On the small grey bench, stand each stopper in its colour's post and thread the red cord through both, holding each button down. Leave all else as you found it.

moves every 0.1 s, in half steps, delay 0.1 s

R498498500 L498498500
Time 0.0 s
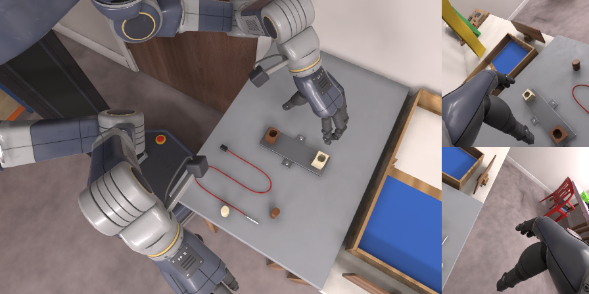C567 R487636248500600500572500430096t515488623i521606624m504606625r487607622l472604602e440637313 L540642319500600500428500570096t515512623i521394624m504394625r487393622l472396602e508641395

Lm500502500
Li498500500m500519499r500511501l500502501
Li496500500m500544485r500542494l502524507
R496500500 Li495500500m501554462r502563467l506554496
Lm502540457r503550448l507560468
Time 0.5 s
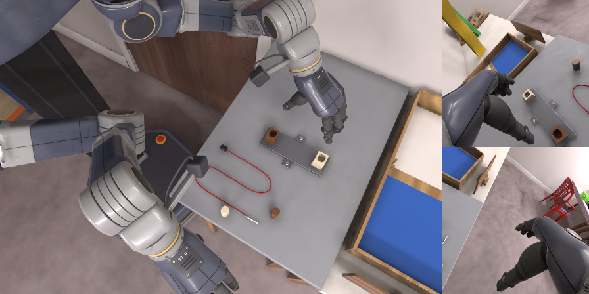C567 R487636248500600500572500430096t515488623i521606624m504606625r487607622l472604602e440637313 L540642319500600500428500570085t515512623i518395624m504429617r487424620l473412608e508641395

Li498500500m502517470l505537455
Lm501504488l501510466
Lm500501494l500500486
Lm500500495r500499495l500499494
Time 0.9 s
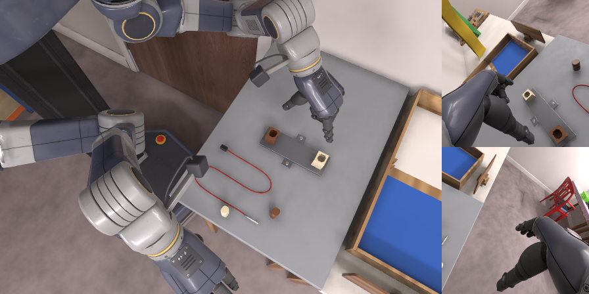C567 R487636248500600500572500430096t515488623i521606624m504606625r487607622l472604602e440637313 L540642319500600500428500570072t515512623i515395624m506457578r490461571l478462564e508641395

Rm500498500
Ri498500500m500481499r500489501l500498501
Ri496500500m500456485r500458494l502476507
Ri495500500m502445462r502437467l506446496
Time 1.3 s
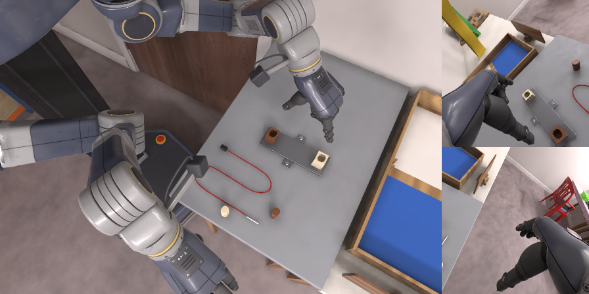C567 R487636248500600500572500430096t515488623i520606624m504593625r487599622l472602603e440637313 L540642319500600500428500570072t515512623i515394624m506457574r490460566l479461560e508641395

Rm502460457r503451448l507440468
Ri498500500m502484470l505463455
Rm501496488l501490466
Rm500499494l500500486
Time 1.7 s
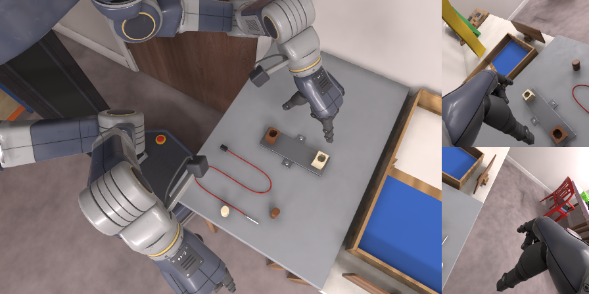C567 R487636248500600500572500430071t515488623i516605624m506544580r490540572l479538570e440637313 L540642319500600500428500570072t515512623i515394624m506457574r490460566l479461560e508641395

Rm500500495r500500495l500501494
B500498503
B500494509
B500489519
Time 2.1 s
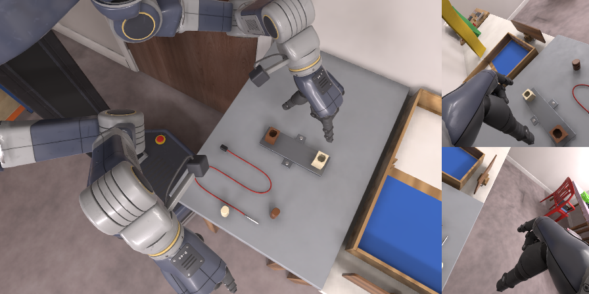C567 R487636248500600500572500431072t515488623i515606624m506544574r490540567l479539560e440637313 L540642320500600500428500569072t515512623i515394624m506457574r490460566l479461560e508641395

B500483528
B501477537
B501472546
B502467553
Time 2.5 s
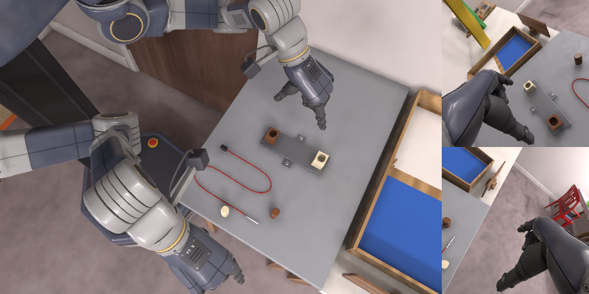C567 R490636251500600500578500438072t515488623i515606624m506544574r490540566l479539560e437637311 L536642327500600500422500562072t515512623i515394624m506457574r490460566l479461560e498641399

B502463560
B502460566
B503457571
B504455574
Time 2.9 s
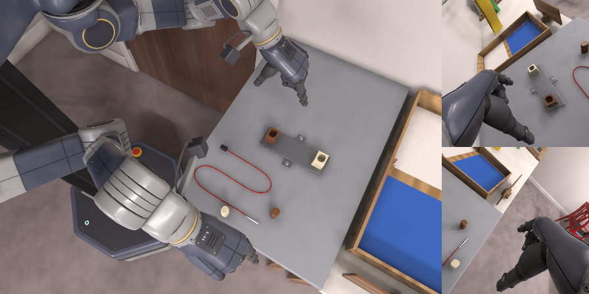C567 R495636257500600500589500454072t515488623i515606624m506544574r490540566l479539560e432637306 L525642341500600500411500546072t515512623i515394624m506457574r490460566l479461560e476641404

B503453577
B503452579
L496498498 B504451580
B504452579
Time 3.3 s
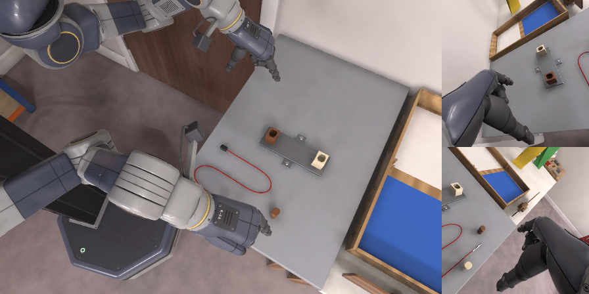C567 R500636266500600500597500477072t515488623i515606624m506544574r490540566l479539560e427637299 L509642354500600500403500523072t515512623i515394624m506457574r490460566l479461560e447641404

B503453578
B503455575
B503457570
B502460565
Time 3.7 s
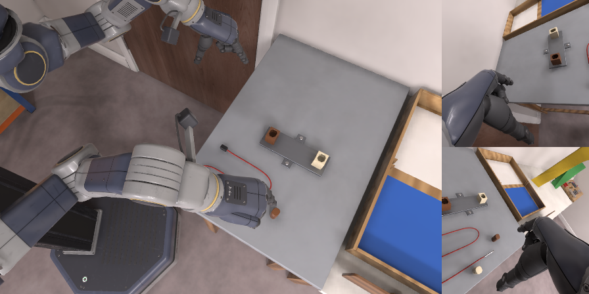C567 R503636276500600500600500500072t515488623i515606624m506544574r490540566l479539560e424637291 L491642364500600500400500500072t515512623i515394624m506457574r490460566l479461560e418641397

B502464560
B502468553
B501472545
B501477537
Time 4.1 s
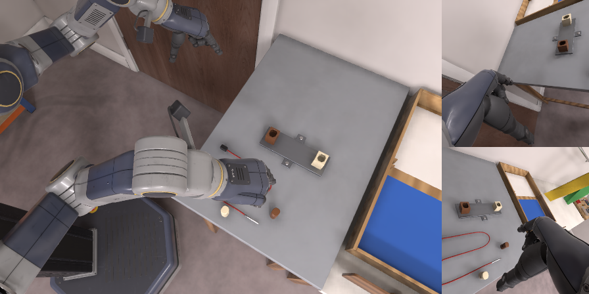C567 R503636282500600500599500516072t515488623i515606624m506544574r490540566l479539560e423637284 L477642368500600500401500484072t515512623i515394624m506457574r490460566l479461560e397641387

B501483528
B500489519
B500495510
B501496505
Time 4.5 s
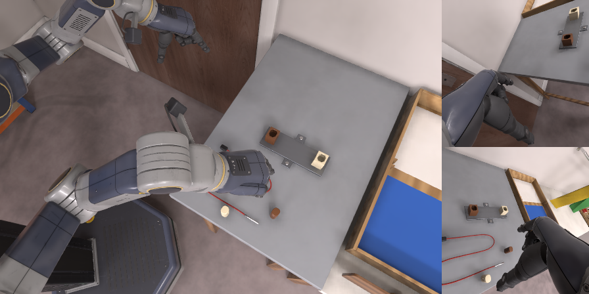C567 R503636286500600500597500525072t515488623i515606624m506544574r490540566l479539560e423637280 L469642369500600500403500475072t515512623i515394624m506457574r490460566l479461560e388641381

B502491508
B504483516
B507474525
B510465533
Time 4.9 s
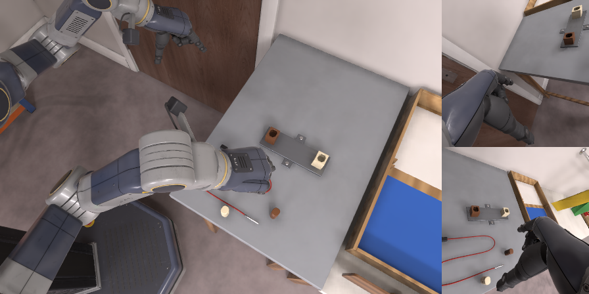C567 R504636287500600499596500529072t515488623i515606624m506544574r490540566l479539560e424637278 L468642368500600499404500471072t515512623i515394624m506457574r490460566l479461560e386641378

B513458540
B515452547
B517447552
B518442557
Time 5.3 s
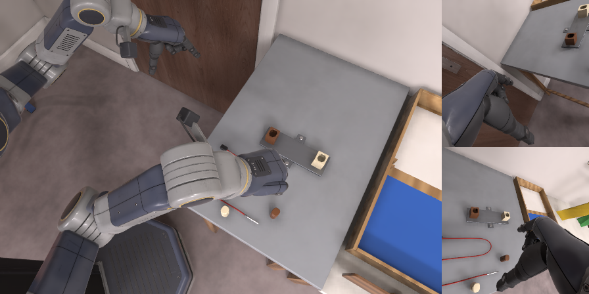C567 R511636286500600500591500541072t515488623i515606624m506544574r490540566l479539560e432637268 L464642362500600500409500459072t515512623i515394624m506457574r490460566l479461560e382641363

B519439560
B520437562
B521436564
B521435564
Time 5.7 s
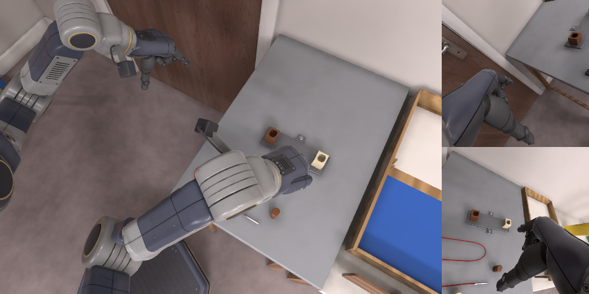C567 R520636287500600500582500557072t515488623i515606624m506544574r490540566l479539560e445637255 L460642352500600500418500443072t515512623i515394624m506457574r490460566l479461560e379641339

B521436563
B520439560
B519442557
B517446552
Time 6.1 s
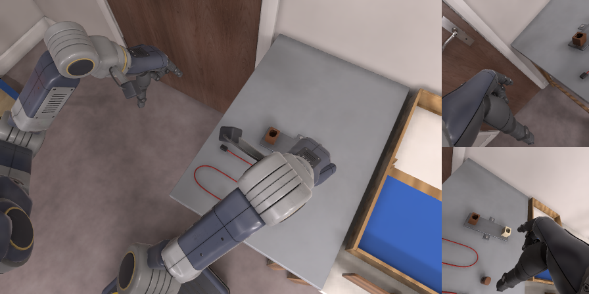C567 R529636290500600500570500572072t515488623i515606624m506544574r490540566l479539560e461637244 L457642343500600500430500428072t515512623i515394624m506457574r490460566l479461560e381641314

B514452547
B512459541
B510466534
B508473526
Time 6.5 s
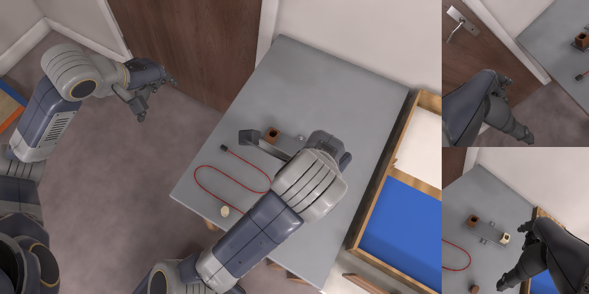C567 R535636293500600500559500581072t515488623i515606624m506544574r490540566l479539560e475637238 L456642335500600500441500419072t515512623i515394624m506457574r490460566l479461560e385641295

B505482518
B503491509
hold
hold
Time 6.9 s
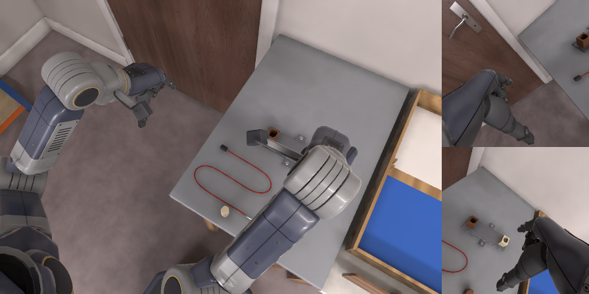C567 R537636294500600500555500583072t515488623i515606624m506544574r490540566l479539560e481637236 L457642333500600500445500417072t515512623i515394624m506457574r490460566l479461560e387641288

hold
hold
hold
hold
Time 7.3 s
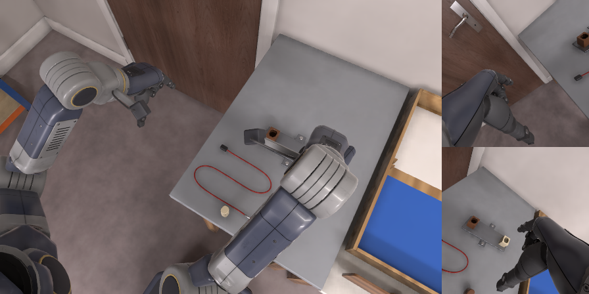C567 R536636294500600500555500583072t515488623i515606624m506544574r490540566l479539560e481637236 L456642333500600500445500417072t515512623i515394624m506457574r490460566l479461560e387641288

hold
hold
R500494498 L500494498
R502484498e500484500 L502482498e500486500
R502470496e500468500 L502468496e500470500
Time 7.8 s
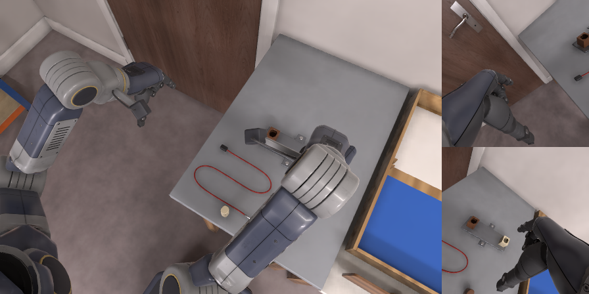C567 R536635295500600500555500583072t515488623i515606624m506544574r490540566l479539560e481637236 L456641333500600500445500417072t515512623i515394624m506457574r490460566l479461560e388641288

R500456496e502458502 L500456496e500458502
R500448496e502454504 L500448496e501454506
R502450498e502454504 L500450498e502454504
R502456498e502458502 L500456498e502458502
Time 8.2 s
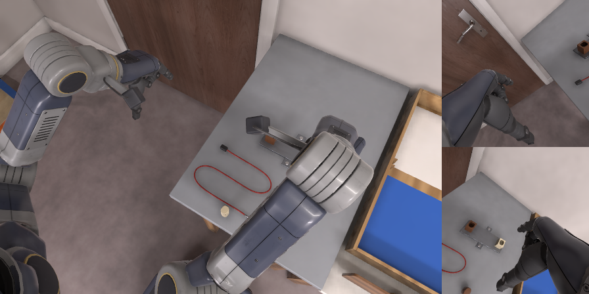C567 R536625294500600500555500583072t515488623i515606624m506544574r490540566l479539560e481628237 L456631333500600500445500417072t515512623i515394624m506457574r490460566l479461560e388632289

R500460498e500462500 L500460498e500462500
R500464498e500464498 L502462498e500464500
R500462498e500462498 L500462498e500462498
R500460496e500460500 L500460496e500462498
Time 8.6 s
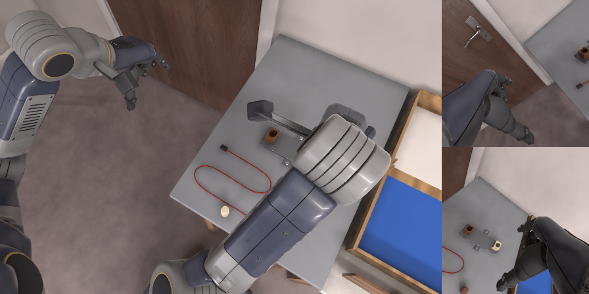C567 R536617295500600500555500583072t515488623i515606624m506544574r490540566l479539560e481619237 L456623333500600500445500417072t515512623i515394624m506457574r490460566l479461560e388623289

R502466496e500466498 L500466496e500466496
R502482496e500478496 L502480498e499478494
L502492498
R500498498
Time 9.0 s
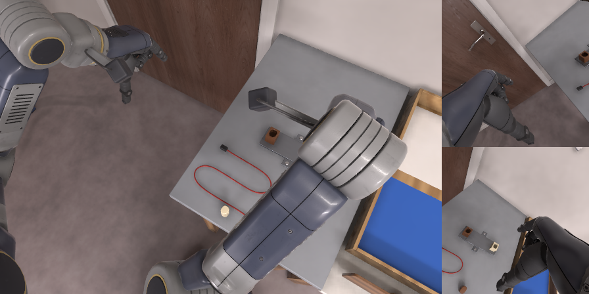C567 R536611294500600500555500583072t515488623i515606624m506544574r490540566l479539560e481612236 L456617333500600500445500417072t515512623i515394624m506457574r490460566l479461560e388616288

hold
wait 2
R502498496
R506496497502502498500
R512492499504504496500e512508503
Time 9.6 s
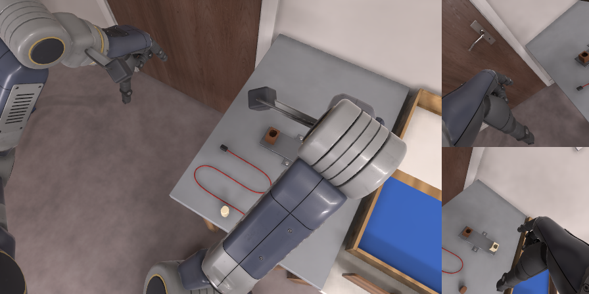C567 R536611294500600500555500583072t515488623i515606624m506544574r490540566l479539560e481612236 L456617333500600500445500417072t515512623i515394624m506457574r490460566l479461560e388616288

R520486498507506493500e522514504
R526482500509508491500e528518503
R530478501511510489500e534522503
R534476501513512487500e540526502
